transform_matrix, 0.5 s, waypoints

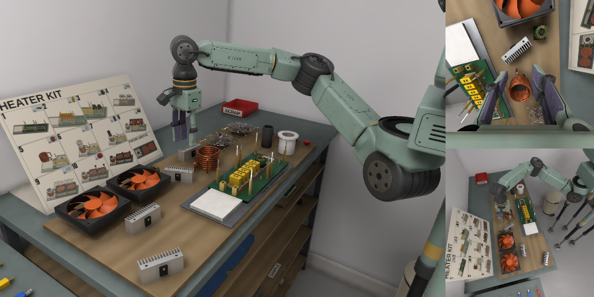R 772 62 139, -1 0 -100, 98 -21 -1, 46. Base. Camera 203 724 514, 50 -75 -42, -82 -57 4
matrix: 0.214 0.977 -0.014 0.772 0.977 -0.215 -0.002 0.062 -0.005 -0.013 -1.000 0.139; gripper: 0.046
base: 0.000 0.000 0.000

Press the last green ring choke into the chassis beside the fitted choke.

matrix: 0.312 0.950 -0.004 0.838 0.950 -0.312 0.002 0.129 0.001 -0.004 -1.000 0.092
